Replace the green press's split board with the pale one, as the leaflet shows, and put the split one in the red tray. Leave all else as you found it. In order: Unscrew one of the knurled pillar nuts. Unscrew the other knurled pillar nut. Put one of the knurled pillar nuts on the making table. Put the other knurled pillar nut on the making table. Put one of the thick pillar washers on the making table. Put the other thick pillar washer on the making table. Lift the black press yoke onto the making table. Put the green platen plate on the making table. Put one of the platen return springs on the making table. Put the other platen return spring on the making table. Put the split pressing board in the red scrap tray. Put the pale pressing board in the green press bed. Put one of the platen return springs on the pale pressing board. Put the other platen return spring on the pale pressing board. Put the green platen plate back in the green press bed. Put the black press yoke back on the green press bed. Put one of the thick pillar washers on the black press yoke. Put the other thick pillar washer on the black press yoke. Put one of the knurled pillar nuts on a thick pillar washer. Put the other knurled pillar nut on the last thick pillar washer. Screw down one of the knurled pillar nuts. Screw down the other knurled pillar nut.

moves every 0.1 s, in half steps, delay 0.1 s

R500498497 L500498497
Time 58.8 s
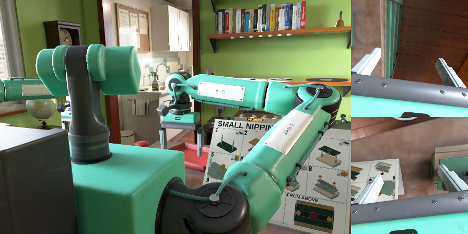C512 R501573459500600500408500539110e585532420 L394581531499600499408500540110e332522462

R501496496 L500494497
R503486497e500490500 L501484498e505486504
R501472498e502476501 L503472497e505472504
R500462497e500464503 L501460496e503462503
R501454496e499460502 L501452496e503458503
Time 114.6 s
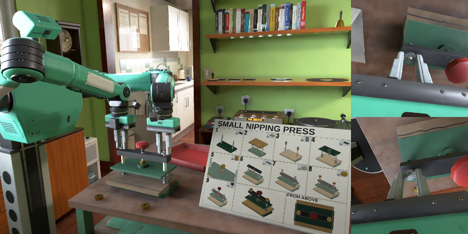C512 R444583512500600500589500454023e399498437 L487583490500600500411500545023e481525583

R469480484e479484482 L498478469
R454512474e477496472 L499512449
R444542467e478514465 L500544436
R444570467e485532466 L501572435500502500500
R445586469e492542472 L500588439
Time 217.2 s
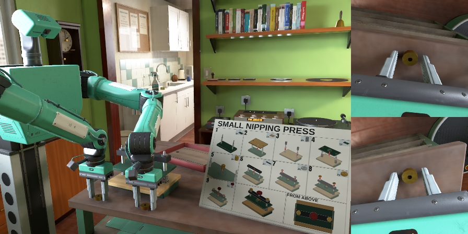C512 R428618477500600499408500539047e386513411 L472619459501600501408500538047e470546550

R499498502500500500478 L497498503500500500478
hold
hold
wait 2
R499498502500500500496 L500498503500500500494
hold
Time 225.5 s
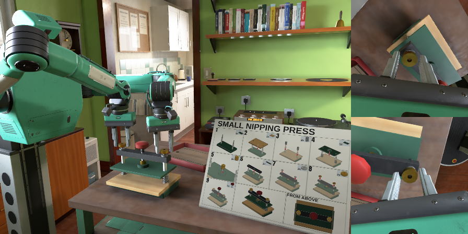C512 R444582513500600499400500502038e402492437 L487583490500600501406500466038e483528582

R497500500497384500500e506530490 L497498500500384497500
R497498500500386500500 L497498500498384499500
R497498500500402500486e502524489 L497498500500400500486
R497500500500482500500 L497498500500482500500
R497500500500570500500e499486507 L497498500500572500500
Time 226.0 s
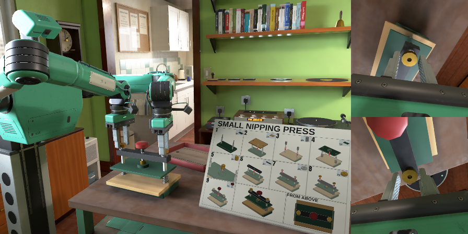C512 R444582513500600499451499413038e402499434 L487583490500600501485501401028e483528582

R497498500501610498500 L497498500500612500500
R497496500501618498500e497474513 L498498499502618501496
R497498500500618500500 L498498499502618501500
R499498502500616500500e498472517 L498498499500616500500
R499498502501616498500 L498498499500616500500
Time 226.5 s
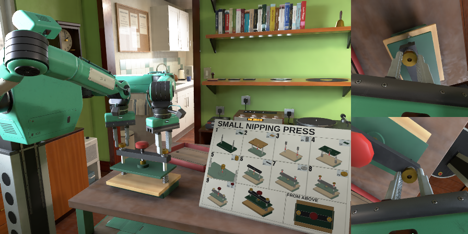C512 R444582513500600499401500487029e402493437 L487583490500600501412501452028e483528582

R497498500501616498500e497468519 L497498500502618501500
R497498500501616498494 L497498500502616501500
R497498500500618500500e496466526 L496498499500616503500
R497498500500618500500 L496498499500618503500
R497498500501616498500e494464532 L496498499502618501500
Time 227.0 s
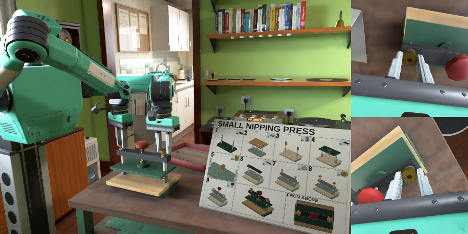C512 R444582512500600499445501583029e401483443 L487583490501600501418500558028e483528582

R497498503501616498500 L496498499502618501500
R497496503501608498500e494464534 L496498499502608501500
R497496503501566498500 L496498499502566501500
R497496503501524498500 L496498499502524501500
hold
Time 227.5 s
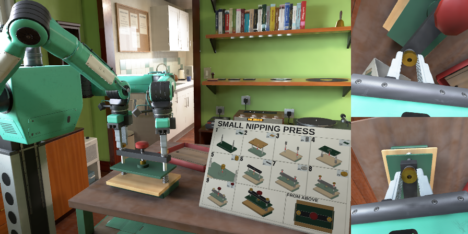C512 R444583512500600499536501593029e399473452 L487583490501600501501499600027e483528582

hold
L497498500500500500500
hold
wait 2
R497496503500448500510 L497498500500448500511
R497496503500398500509e510544458 L496498502498398499500
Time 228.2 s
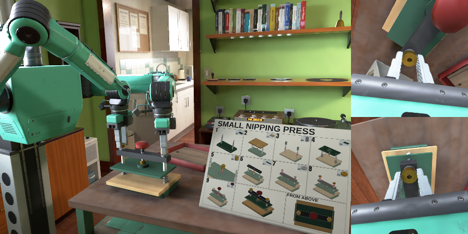C512 R444583512500600499534501594033e399473452 L487583490501600501498499600027e483528582

R497498497500382500500e508546460 L497498500498384499500
R497500497500384500500 L497498500498384499500
R498500499499384502500e509546468 L497498500500382500500
R498498499499384502500 L499498502500384500500
R497498500500382500500e507540477 L499498502498382499500
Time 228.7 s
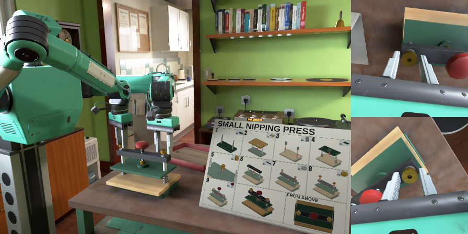C512 R444582512500600499423500564038e401486440 L487583490500600501405500532038e483529582

R497500500498382499500 L497498500500382497500
R497500500498384499500e507536482 L497498500500384497500
R497498500499384502500 L497498500498382499500
R497498500499382502500e505532485 L497498500498382499500
R497500500500382500500 L497498500500382500500
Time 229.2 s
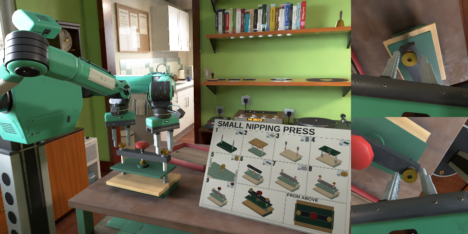C512 R444582512500600499405499468038e402494436 L487583490501600501423501436038e483529583

R498498499498386499500e502528486 L497498500500384500500
R497500500498400499486 L497498500498400499486
R497498500500484500500e501506498 L497498500498484499500
R497500500500572500500 L499498502500572500500
R497498500500610500500e498476511 L499498502502610501500
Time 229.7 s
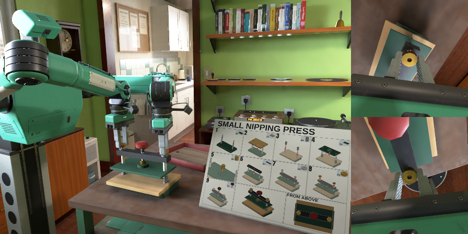C512 R444582512500600499439499421029e402499434 L487583490500600500471500404029e483530583

R497498500501616498500 L499498502502616501494
R499498502501618498494e498472514 L497498500500618500500
R499498502501616498500 L497498500500616500500
R499498502501616498500e497472516 L497498500502616501500
R499498502501618498500e496468520 L497498500502618501500
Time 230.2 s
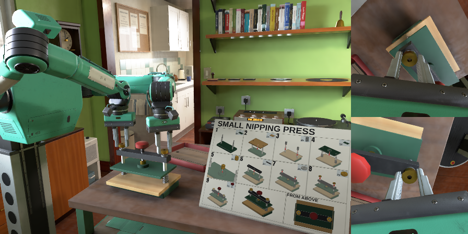C512 R444582512500600499402500519029e402492437 L487583490500600501401501483029e483530583

R499498502501618498500e496466523 L497498500500618500500
R499498502501616498500 L497498500500618503500
R499496502501616498500e495466524 L497498500502616501500
R499496502501618498500 L497498500502618501500
R499496502501616498500e494462534 L496498502502616501500
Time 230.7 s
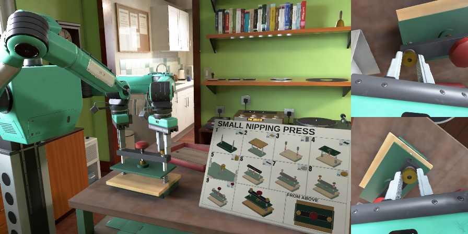C512 R444583512500600499475501597029e400482444 L487583490501600501442500582029e483529582

R499496502501600498510 L496498502502600501510
R499496502500518500509 L496498502502518501509
R500498500500430500500e507530477 L499498502500430500500
R500500497500390500500 L498498499498390499500e501496496
R497500497498382499500 L498498499498384499500
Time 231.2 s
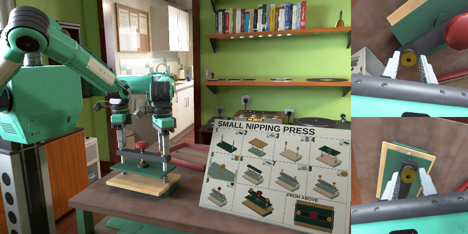C512 R444582513500600499479501598038e400480445 L487583490500600501446500584038e483529583

R496498499498382499500e508544467 L497498500500384500500
R497498500499384502500 L497498500500382500500
R497500500499386502500e507538480 L497498500500384497500
R497500500500384500500 L497498500500382497500
R497498500498384499500e504534480 L497498500498384499500
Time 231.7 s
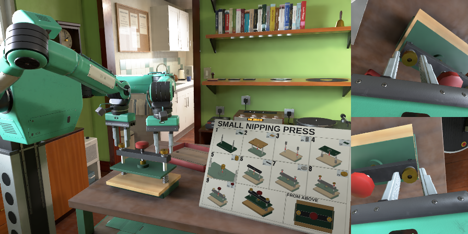C512 R444582512500600499406500534038e401489439 L487583490501600501400501498038e483529582

R497500500498384499500 L497498500498384499500
R497500500499384502500e506532487 L499498502498384499500
R497500500499384502500 L499498502500384500500
R499498502500384500500e504528490 L497498500500384500500
R497498500500400500486 L497498500500400497486
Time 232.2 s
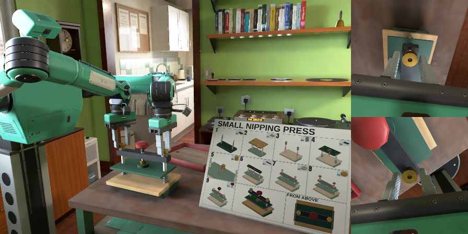C512 R444582513500600499429499430038e402498435 L487583490500600501458501409038e483529583

R497498500500484500500 L497498500501484498500
R497500500501572498500e499486507 L496498502502572501500
R497500500500610497500 L496498502500610500500
R497500500500616500500e500476513 L499498502500616500500
R499498502500616500496 L499498502502616501500
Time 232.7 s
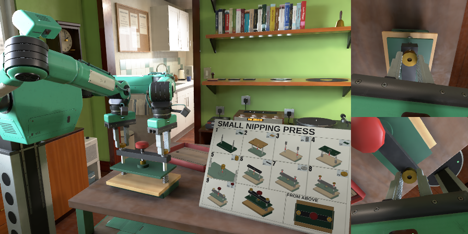C512 R444582512500600499406500465028e402495435 L487583490501600501425501434028e483530583

R499498502501616498500e498474517 L497498500502616501500
R499498502501618498500 L497498500502618501500
R499498502501616498500e497470519 L497498500502616501500
R499498502501618498500 L497498500502618501500
R499498502501616498500e496468523 L497498500502616501500
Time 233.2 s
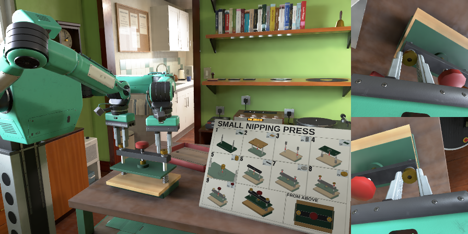C512 R444582512500600499420500560027e401488439 L487583490501600501404500528028e483529583

R499498502501616498500 L497498500502618501500
R500498503501618498500e495464530 L497498500500618503500
R500498503501618498500 L496498502502618501500
R500498503500608497500e495464533 L496498502502608501500
R500498500500568497500 L496498502502568501500
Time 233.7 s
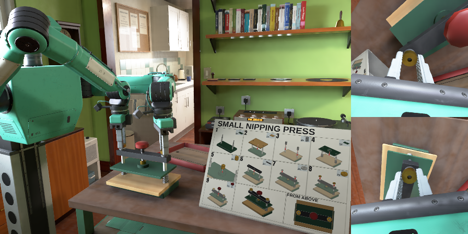C512 R443583512500600499528501596027e399476449 L487583490501600500492500600028e483529583

L496498502502522501500
hold
L496498502502500501500
hold
R500498500500492500511 L496498502502492501511
R500498500500450500500e504520483 L496498502500450500500
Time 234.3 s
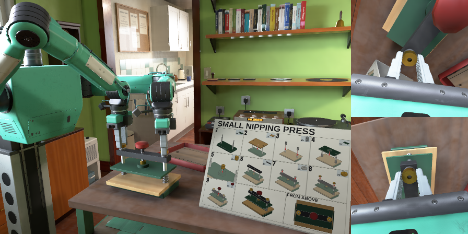C512 R443583512500600499537501593027e399475450 L487583490501600500502500600027e483529583

R499498502500404497500 L497498500500404500500
R497498500498386499500e509544465 L498498499500386500500
R497498497499384502500e508542470 L498498499500384500500
R498498499499384502500 L497498500500382497500e501494496
R497500500500384500500 L496498502500382497500
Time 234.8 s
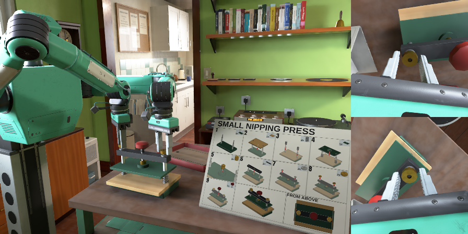C512 R444582512500600499448501585038e400483443 L487584490500600501421500561038e483530582

R496500502500384500500e507540477 L496496502498384499500
R497500500498384499500 L497498500498384499500
R498498499498384499500e504534483 L498498499498384499500
R497498500499384502500 L497498500500384500500
R497498500499384502500e505532485 L497498500500384500500
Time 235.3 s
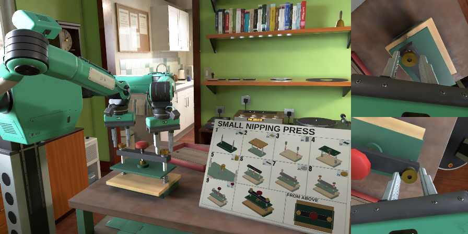C512 R444582512500600499401500489038e402493437 L487583490500600501411501455038e483529582

R498500499500386500500 L497498500500386497500
R497500500500384500500e503528487 L497498500500384497500
R497500500498400499486 L497498500498400499486
R497498500498484499500 L499498502500484500500
R497498500500570500500e499486507 L499500502502570501500
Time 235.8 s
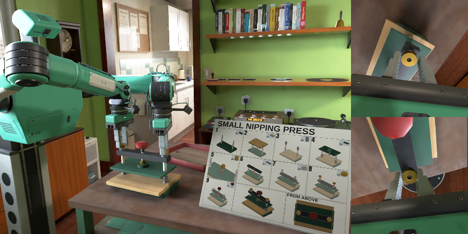C512 R444582512500600499452499412029e403500433 L487583490501600501486501401029e483529582

R497498500501610498500 L497500500502610501500
R496498502501618498495e498476511 L497500500500616500500
R497498500501618498500e497472513 L497500500500618500495
R499498502500618500500e498474514 L497498500502618501500
R499498502501618498500e498472517 L497498500502618501500
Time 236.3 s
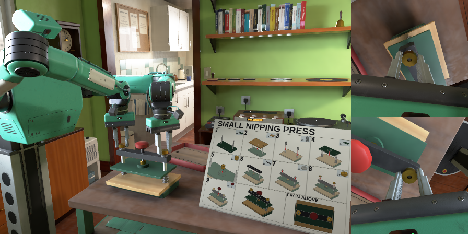C512 R444583512500600499400500508028e402492437 L487583490501600501404501472028e483529582

R499498502501618498500e497470519 L497498500500618503500
R497498500501616498500 L499498502499618502500
R497498500501616498500e496468520 L499498502502618501500
R497498500501616498500 L499498502502616501500
R497498500500618500500e495464527 L499498502502616501500
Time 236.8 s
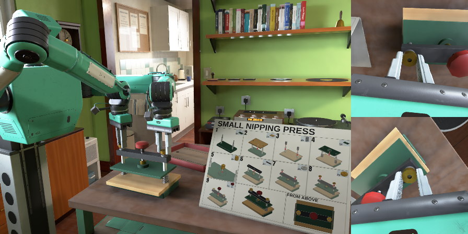C512 R444583512500600499454501589027e401485441 L487583490501600501426500567028e483529582

R497498500502616501500e494462532 L499498502502616501500
R499498502501598498511 L499498502502600501511
R499498502500518500500 L499498502500518500500
R497498500500428500500e505530476 L499498502500428500500
R497498497500390500500 L497500497500390500500
